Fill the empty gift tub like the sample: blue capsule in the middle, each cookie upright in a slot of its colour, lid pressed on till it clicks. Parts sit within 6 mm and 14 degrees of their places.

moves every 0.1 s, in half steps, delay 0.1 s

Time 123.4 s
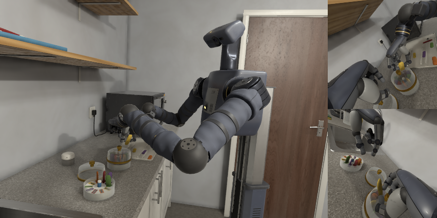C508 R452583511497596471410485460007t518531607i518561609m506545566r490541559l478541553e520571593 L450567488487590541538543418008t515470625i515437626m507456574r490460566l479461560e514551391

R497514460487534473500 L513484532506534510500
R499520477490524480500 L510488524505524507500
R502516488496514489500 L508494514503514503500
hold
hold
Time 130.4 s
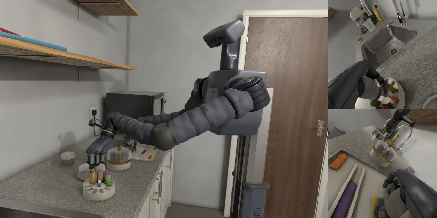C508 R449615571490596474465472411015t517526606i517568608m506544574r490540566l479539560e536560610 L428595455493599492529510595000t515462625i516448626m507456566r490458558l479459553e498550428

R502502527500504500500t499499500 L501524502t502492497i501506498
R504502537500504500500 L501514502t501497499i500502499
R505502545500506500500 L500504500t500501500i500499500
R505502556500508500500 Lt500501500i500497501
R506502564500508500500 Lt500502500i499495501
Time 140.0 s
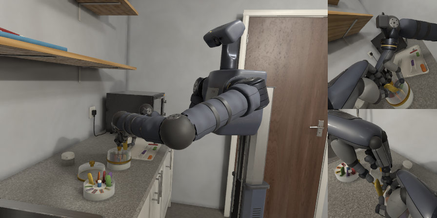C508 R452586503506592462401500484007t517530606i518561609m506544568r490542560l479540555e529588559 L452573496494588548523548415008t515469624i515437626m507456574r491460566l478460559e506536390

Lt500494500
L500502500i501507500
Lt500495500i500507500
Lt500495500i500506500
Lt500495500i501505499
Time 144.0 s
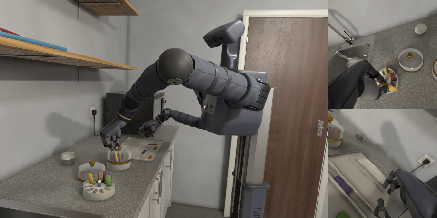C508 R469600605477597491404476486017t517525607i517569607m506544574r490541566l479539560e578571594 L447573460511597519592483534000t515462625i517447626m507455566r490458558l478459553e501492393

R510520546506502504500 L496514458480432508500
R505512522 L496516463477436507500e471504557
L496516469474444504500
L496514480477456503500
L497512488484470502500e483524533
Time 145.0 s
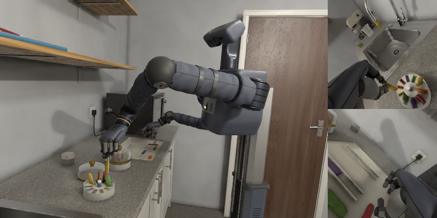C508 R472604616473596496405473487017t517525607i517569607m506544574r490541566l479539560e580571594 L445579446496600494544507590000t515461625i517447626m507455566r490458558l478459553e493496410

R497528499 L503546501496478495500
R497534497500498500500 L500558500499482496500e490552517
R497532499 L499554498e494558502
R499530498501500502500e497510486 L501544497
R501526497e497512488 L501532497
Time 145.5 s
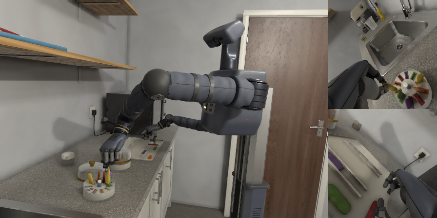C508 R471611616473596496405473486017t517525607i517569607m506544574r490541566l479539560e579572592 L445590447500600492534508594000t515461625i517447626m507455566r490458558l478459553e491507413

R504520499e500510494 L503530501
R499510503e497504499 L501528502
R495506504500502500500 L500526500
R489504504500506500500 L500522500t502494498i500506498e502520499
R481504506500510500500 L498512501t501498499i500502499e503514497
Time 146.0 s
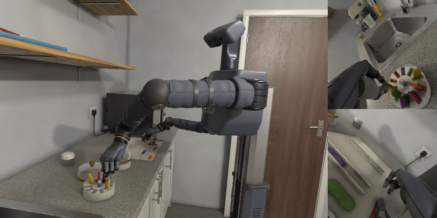C508 R471615616472596496405472487016t517525606i517569607m506544574r490541566l479539560e578574591 L446598446499600492534508594000t515461625i517447626m507455566r490458558l478459553e490513414

R475504508500512500500 Lt500501500i500499500
R478504509500512500500 Lt500502500i501498500
R482502509500510500500 L500500500t500503500i500497500
R486502514500508500500 Lt500504500i500497500
R490502517501508502500e489512500 L500498500t500502500i499497500m500500501r500500501l500500501
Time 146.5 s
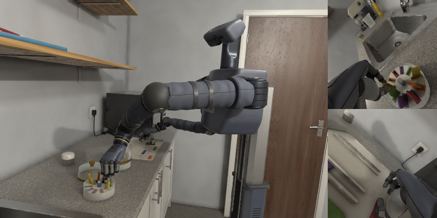C508 R466615618473596499404473496016t517525606i517569607m506544574r490541566l479539560e574575590 L445600446499600492534508594000t515464625i517445626m507455566r490458558l478459553e491515414

R494498511 L500490500t500500499m500501505r500502503l500501504
R497492503500502500500 L500480500t500499500m500500502r500502504
R499482503 L498464501t500499500m500502504r500502504l501501504
R501474502501498502500 L501458502t500503500i499496499m500501504r500501503l501501503
R502478499509486505500 L503462501503504501500t500505500i499495500r500500502l500500502
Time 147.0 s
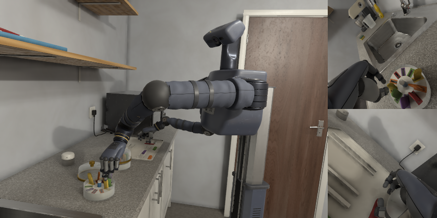C508 R464613621473596500404473499016t517525606i517569607m506544574r490541566l479539560e572576591 L445595446499600492534508594001t515465625i516442626m507456569r490460562l478460557e491513412

R503486497516472508500 L500472500504512500500i499495500r500500502l500500501e507470480
R505488496526460511500 L497474499515534500500m499499502r500500502l500500501e517466452
R506488498531450513500 L498470501525554498500r500500502e531466423
R508486499534446514500 L500468500529564497500e541466414
R512488497534444514500 L499472503526568494500
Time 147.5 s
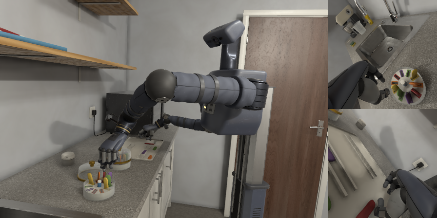C508 R464609621464593508411468467016t517525606i517569607m506544574r490541566l479539560e575571596 L445587447499600503555498584008t515470624i515436626m506456574r490460565l478461559e495505402

R513490499534444514500 L497472508519568494500
R512492502534444514500 L496470510516568496500
R512496504534444514500 L494472513512568497500e532486457
R514496503534446514500 L494470513509568501500e526488468
R516500502531448513500 L496472512506568504500e521490477
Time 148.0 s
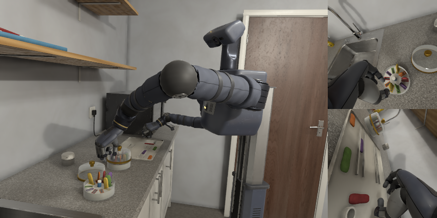C508 R467606621446583512446477419016t517525606i517569607m506544574r490541566l479539560e573568600 L445579450511598518593484533009t515470624i515436626m506456574r490460566l478461560e505500385

R514504503529452512500 L499472513503568507500
R507506501523462510500 L499472513501566513500
R503506501517472506500 L497472514503566518500
R503504501510486503500 L500474515505566522500
R502502499503496501500 L502474514508564525500
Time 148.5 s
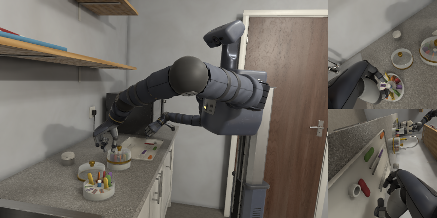C508 R469606621434574508483495402016t517525606i517569607m506544574r490541566l479539560e570566604 L444571454512598513595492471009t515470624i515436626m506456574r490460566l478461560e510499379

L501474513511564528500
L501476513515562531500
Re498500501 L499476513520562533500e523594476
L498478512523562532500e523626487
L499482507526558526500e511614506
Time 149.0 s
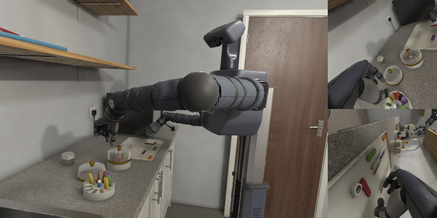C508 R470606621433574507485496401016t517525606i517569607m506544574r490541566l479539560e570566604 L443564459495597522562521424009t515470624i515436626m506456574r490460566l478461560e515512373

L499482507527556524500
L497484510523546519500
L497488510519536514500
L500494506511520506500
L501498502503508503500
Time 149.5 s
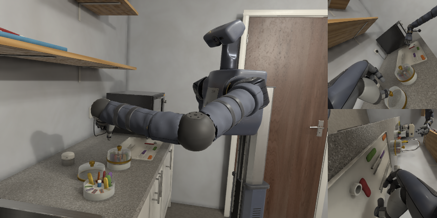C508 R470606621433574507485496401016t517525606i517569607m506544574r490541566l479539560e570566604 L443559461492588546517547413009t515470624i515436626m506456574r490460566l478461560e515532378

R500498500
hold
hold
hold
R500524500
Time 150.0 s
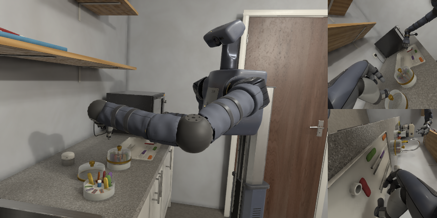C508 R469606621433574507485496401016t517525606i517569607m506544574r490541566l479539560e570566604 L443558462492588548514548414009t515470624i515436626m506456574r490460566l478461560e514533379

R500548500500502500500
R501546497
R502532499
R500522500
R500514500t500504500i500496500
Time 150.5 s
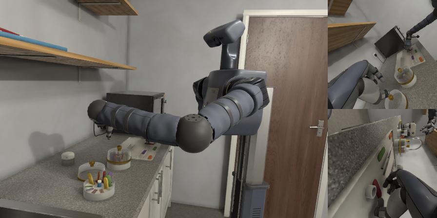C508 R470616621433574508484496401016t517525606i517569607m506544574r490541566l479539560e568568602 L443558462492588548514548413009t515470624i515436626m506456574r490460566l478461560e514533379

Rt500505500i500495500
Rt501504500
Rt502503500i501495500
Ri501495500
hold
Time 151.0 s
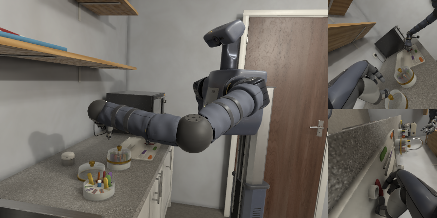C508 R469616621433574508484496401009t516530606i518563608m506544574r490541566l479539560e568569601 L443558462492588548514548414009t515470624i515436626m506456574r490460566l478461560e514533379

Rt501502500i500495500
Rt501499500i500499500
Rt501502499i500497498m500500498r500500498l500500498
Rm500500497r500500497
Rt501503499i501496498m500500497l500500497
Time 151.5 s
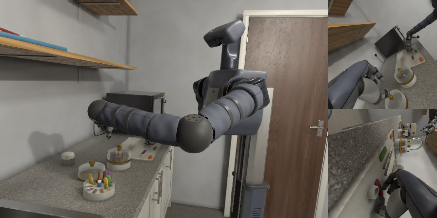C508 R469616621433574508484496401007t517530606i518561608m506544573r490541565l479539559e568569601 L443558462492588548514548414009t515470624i515436626m506456574r490460566l478461560e514533379

R500498500m500500497r500500497 L500500500
R500492500m500500497r500500497l501500498
R500478500m500500497l501501498
R500468496t499501499i500496499m500500497r500501498l500501498
R496460474497504497500
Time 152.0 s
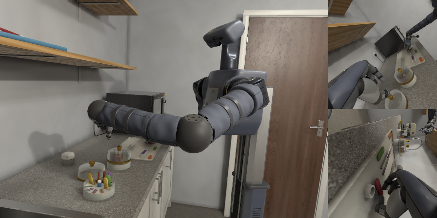C508 R469613621433574508484496401007t518531606i518562608m506544568r490540561l479540555e568568602 L443559462492588548514548413009t515470624i515436626m506456574r490460566l478461560e515533378

R492458447493508492500
R487458415485518484500t500501499m500500501
R481460389478528479500
R479464377474532474500
R479466377474534472500
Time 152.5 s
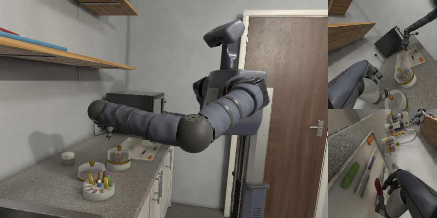C508 R466603600445583508467487406007t517531606i518561609m506544568r490541560l478541555e573568601 L443558462492588548514548413009t515470624i515436626m506456574r490460566l478461560e515533378

R479470377474534472500
R479472377472534474500
R479474377472534474500i501496497m500500499
R479476377474534472500t499502499i501495497
R479478377474534472500m500500498r500501499l500500499e431548457
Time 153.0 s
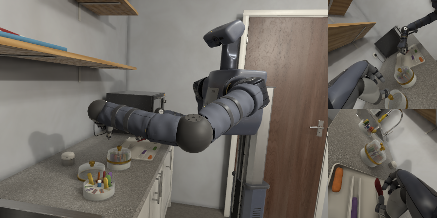C508 R461596567470595500436480426007t518531606i518561608m506544568r490541560l478541555e567571599 L443558462492588548514548413009t515470624i515436626m506456574r490460566l478461560e515533378

R479478379472534473500r500501498e428554439 L501502504
R479478379472534473500e424552425 L506504521
R479478379474534472500l501500499e423546415 L514506546
R479480379474534472500e424540403 L523512573
R479482379474534474500e430534397 L528516592500498500500
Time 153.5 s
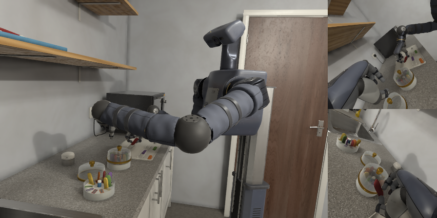C508 R456590533492598482412485455007t517531607i518561608m506544566r490542558l479541553e547584582 L445560468492588548514548413009t515470624i515436626m506456574r490460566l478461560e514534379

R480484387477532475500e440524395 L530516602e476500527
R482484397478528477500e449510417 L531514598e471496531
R486486417482522481500i501496498e458500454 L526510580
R491492441486516486500t500501498r500500501e467496481 L519508559
R496496469493510492500m500500501l500500501e482498492 L511504532
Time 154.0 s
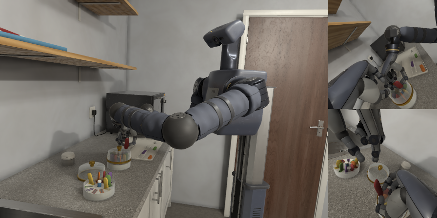C508 R452586505506593464402498481007t517531607i518561608m506544566r490542558l479541553e531589560 L452563492492588547515548414009t515470624i515436626m506456574r490460566l478461560e507534387

hold
Rm500500502r500499501
Rl500500501
L500500500
hold
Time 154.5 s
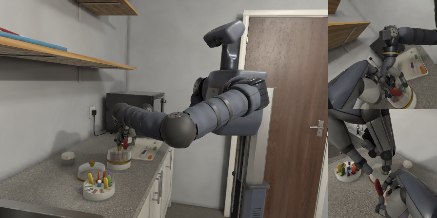C508 R452586503507592462401500484007t517531606i518561608m506544568r490541560l478540554e529589559 L453564495492588548515548414009t515470624i515436626m506456574r490460566l478461560e506534388

hold
R499500503 L498500501
hold
hold
hold
L500524504502492495500
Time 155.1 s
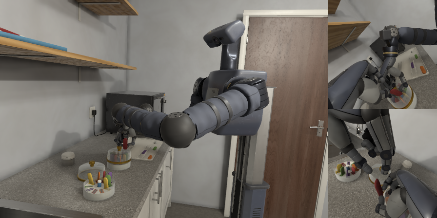C508 R452586503507592462401500483007t517531606i518561608m506544568r490541560l478541555e529589559 L452564495492588548515548414009t515470624i515436626m506456574r490460566l478461560e506534389

L499546507503486490500
L497546510
L498530512499498498500
L499520509
L500512506500500500500t500495500i501505500
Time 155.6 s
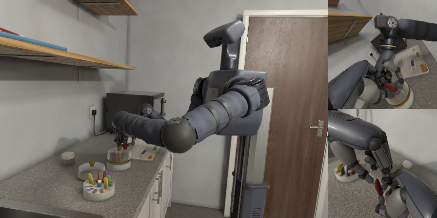C508 R452586503507592462401500483007t517531606i518561608m506544568r490541560l478541555e529589559 L452572497493587548522548415009t515470624i515436626m506456574r490460566l478461560e506538391

Li501506500
Lt500494500i501506500
L500500500t499495500i500506500
Lt499495500i500506500
Lt500495500i501507499
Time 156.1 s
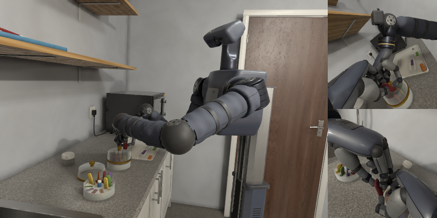C508 R452586503507592462401500483007t517531606i518561608m506544568r490541560l478541555e529589559 L452574498493587548522548415000t515463625i516444626m506456574r490460566l478461560e506539391

Rt500501500i501497499 Lt500495500
Ri500499500 Lt501496498i501506498m500500499
Rt500499500i500501500 Lt501492497i501508497m501500497r500500497l501500497
Rt500497500i500503500 Lt501493497
Rt499495501i499506500 Lt501491497i501509497m500500497r500500497
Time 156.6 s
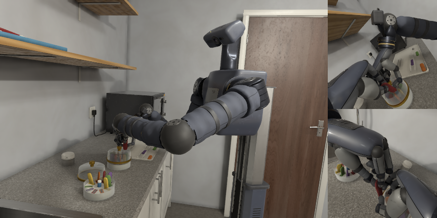C508 R452586503507592462401500483007t517531607i518561608m506544568r490541560l478541555e529589559 L452574498493588548522548415000t515462625i517447626m506456573r490460565l479461559e506539391

Rt500496500i499506500m500500503r500500502l500500502 Lm500500497r500500497l500500498
Rm500500504r500500503
Rm500500505r500501503 Lt501492498m500500497r500500497l500500498
R501500502r500500502l500500502
R500496511m500500502r500500502 L499496498m500500497r500499498l500499498
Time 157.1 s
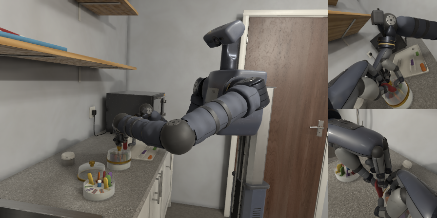C508 R452586503507592462401500483015t517526606i517568608m506544572r490541563l478540556e529589559 L452574498493587548522548415000t515461624i516447626m506456569r490460561l479461555e506539391

R501492523 L500492496
R502492538r500500502 L498484486
R506496553500502500500r500499501l500499501 L496480474499496498500m500500499r500499499l500499499
R517500575504514500500r500499501l501499502 L490482454496482495500e511458463
R525504589511528500500 L485488437490468491500
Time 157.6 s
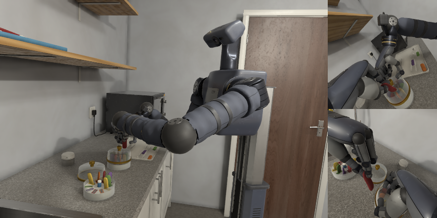C508 R452585511506592462401500484015t517526606i517568608m506544574r490541565l478540558e530588564 L451571495493588548523548415000t515462625i516447626m506456566r490459559l478460553e507538389

R530508589513536501500 L482494429485458489500
R529510583513538501500 L482500428485454489500
R527512582513540499500 L479502427487454488500e516436470
R528514586514542498500 L476506424486450486500e524482473
R530516589517544500500 L472510419485446484500e523502478
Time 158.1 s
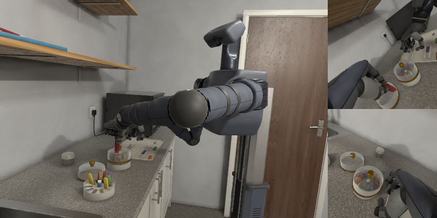C508 R459587535495596471401500516015t517526606i517568608m506544574r490540566l479539560e545588572 L446570476486593533557535426000t515462625i516447626m506456565r490459558l478459553e511517378

R533518597519546499500 L469514411483440485500
R537520602519550499500 L468516409481438484500
R537520604520552501500 L467520414482440483500
R536522604520552501500 L469522424483446485500
R536524604517552500500 L476524441485458489500
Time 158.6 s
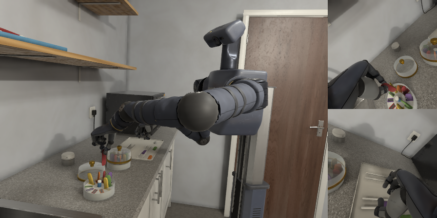C508 R468592562486599491418494556015t517526606i517568608m506544574r490540566l479539560e561587573 L438574452489599511592515463000t515461625i516447626m506456565r490459558l478459553e515519374

R536526604517552500500 L484522459490468491500
R536526604519552499500 L494514479494482496500e492500507
R535528602519550499500 Le495496504
R534528594517548500500 L500500500
R531530587517544500500e503502492
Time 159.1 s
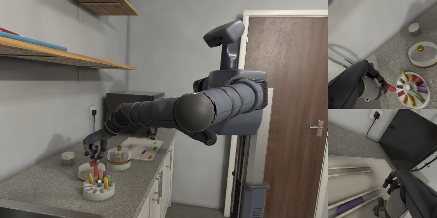C508 R478598591488598513452482586015t517526606i517568608m506544574r490540566l479539560e570587570 L435579441493600501599507486000t515461625i516447626m506456565r490459558l478459553e514519376

R522528566514536498500e499502496
R514524546511526500500e496504495
R507514523504514500500
R503506507
hold
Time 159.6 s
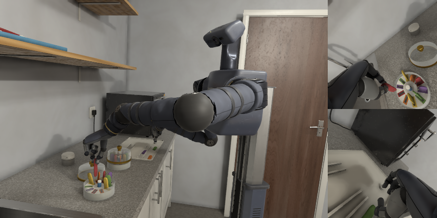C508 R483604607493596526478473594015t517526606i517568608m506544574r490540566l479539560e570587569 L435579441493600501599507486000t515461625i516447626m506456565r490459558l478459553e513520376

hold
Li501508498r499499500
hold
R499500498
hold
hold
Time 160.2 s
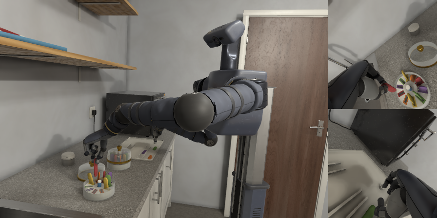C508 R483604607494596526478473594015t517526606i517568608m506544574r490540566l479539560e570587569 L435579441493600501599507485000t515461625i516447626m506456565r490458558l478459553e513519376

hold
R500512500 L500522500503488503500
R503524501502502499500 L500544500507478506500
R503530501e510494509 L500556500506484504500
R503532501e510492513 L500554500
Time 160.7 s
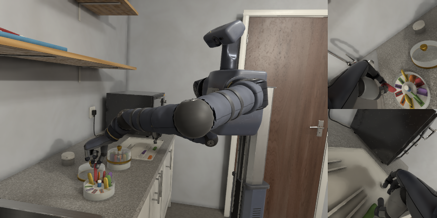C508 R484608607494596527479472594015t517526606i517568608m506544574r490540566l479539560e571588568 L435585442491600503599510495000t515461625i516447626m506456565r490458558l478459553e514523376

R501530502e508496503 L500544500t502491497
R500528500e505500496 L500532500
R500520500 L500528500
R500510500 L502530499
R500504504500496500500 L500528500
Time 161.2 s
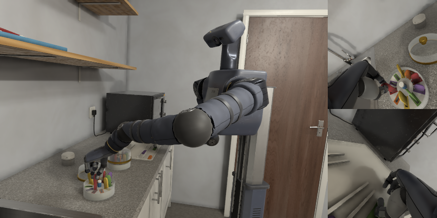C508 R484615607494596527479472594015t517526606i517568608m506544574r490540566l479539560e572587569 L434595441490599503599510496000t515461625i516447626m506456565r490458558l478459553e514529378

R496504510500490500500t500499500 L500522500t501493498i501506498
R490502519500482500500 L501512502t500498499i500502499
R486502525500474500500 L500504500t500501500i500499500
R482504531502468499500 Lt500502500i500498500
R481502533502464499500 Lt500503500i499497500
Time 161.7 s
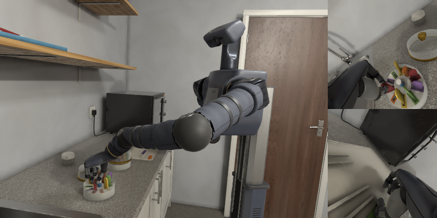C508 R481615611490596526465473589016t517525606i517568608m506544574r490540566l479539560e575584574 L434600441490599504599510496000t515463625i516445626m506456565r490458558l478459553e514532379

R481502533500462500500e527458562 Lt500504500i499496500
R483502533501462502500e525454563 L499498503t500503500i499495500m500500501r500500501l500500501
R484502530501466502500 L499490503t501500500i500498500m500499503r500500502l501502503e496488500
R488502524501472502500 L501480502m500499504
R492502516501480502500 L500466500t500498500m500499504r500500502l500500502
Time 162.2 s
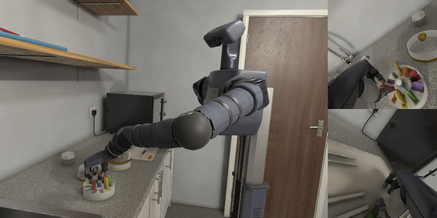C508 R476615619483596521438473573016t517525606i517568608m506544574r490540566l479539560e581574589 L434598442490599504599510496003t515466625i516441626m506455567r490458560l478460555e514531379

R495502509500488500500t500501500 L500456500500502500500t500503500i500497500m500500502r500500502l500500502
R497498503 L501452502501510504500t500505500i499495500m500500502
R499492503 L502454506505522507500m500500502r500500502l500500502
R498480501 L507452512508540510500r500500502
R499472498503498501500 L511448517512554513500m500500502r500500502l501500502e523458471
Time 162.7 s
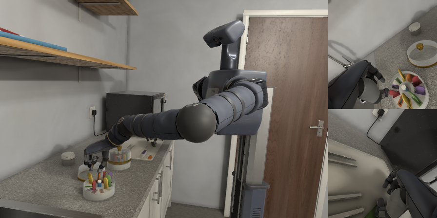C508 R475614621481596520432473568015t517526606i517568608m506544574r490540566l479539560e582569594 L435586443487599507598513485008t515469625i515437626m507455572r490458563l478460557e515526375

R501476497509490496500 L513450521512558514500m500501501r500500502l501500501
R501486497515480490500 L512452523512556514500l501500501
R499492498519474488500 L509460522512550513500m500501501r500501501l500501501
R501492497519474488500 L506466519509540511500e501474497
R503492497519474488500 L505472517506534510500r500501501e504514499
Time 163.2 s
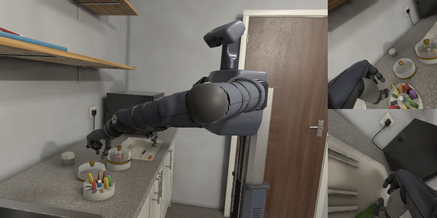C508 R475609621484595528421470554015t517526606i517568608m506544574r490540566l479539560e583564600 L438574449483595524577528442009t515470625i515437626m507456573r490459565l479461559e519513370

R505490496520472485500 L509474518507536508500e508554499
R508488493527466482500 L512466523509546511500e508572503
R511490491533458480500 L514460529512556514500e497568514
R513492490534454478500 L513458533513558516500
R514494492534454478500e507454523 L512462534512554514500
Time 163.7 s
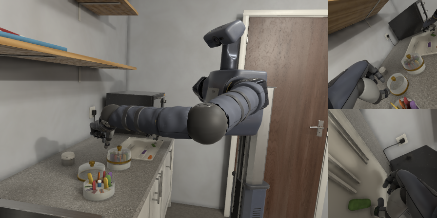C508 R478606620487588546405476518015t517526606i517568608m506544574r490540566l479539560e584552609 L440564456486591539544541420009t515470625i515437626m507456574r490460566l478461560e520525371

R516500491532456478500e515478505 L509470529509544511500
R516504491529460482500e518488497 L507478519506532509500
R512506493524468484500e513496495 L506488509504518505500
R507506497519478488500e507500495
R502506499510488494500e504502499
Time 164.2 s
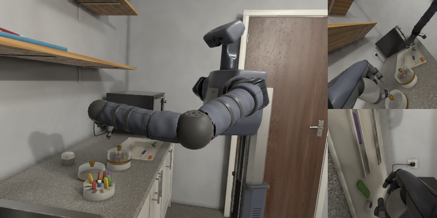C508 R481606618481575563403494479015t517526606i517568608m506544574r490540566l479539560e588545611 L443558462492587548514549414009t515470625i515437626m507456574r490460566l478461560e515531377

R500502500
R500500500
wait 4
L499500498
hold
hold
hold
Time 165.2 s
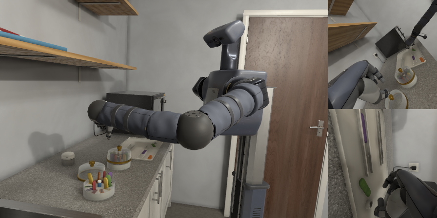C508 R481606618480574564403496475015t517526606i517568608m506544574r490540566l479539560e588546611 L442558461492587548515549414009t515470625i515437626m507456574r490460566l478461560e515531377

R502524499
R502546499498498501500
R502546499
R500534500
R500522500
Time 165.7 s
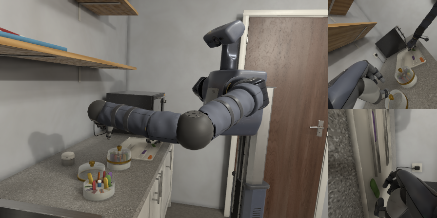C508 R481614618480574564403495474015t517526606i517568608m506544574r490540566l479539560e588550608 L442558461492587548515549414009t515470625i515437626m507456574r490460566l478461560e515531377

R500512500t500504500i500495500
Rt500505500
R502504499i501494499
Ri501494499
hold
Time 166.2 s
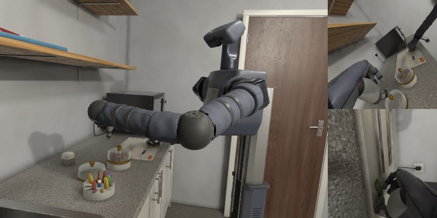C508 R481616618479574564403495474009t516530606i518563608m506544574r490540566l479539560e588552607 L443558461492587548515549414009t515470625i515437626m507456574r490460566l478461560e515531377

Rt501502500i500495500
Rt501500499i500499499l500500499
Rt502502499i501497499m500500497r500500497l500500497
R501502502
R501498502t502503499i501495498m500500497r500500497
R501490502t501503499m500500497r500500497l500500498
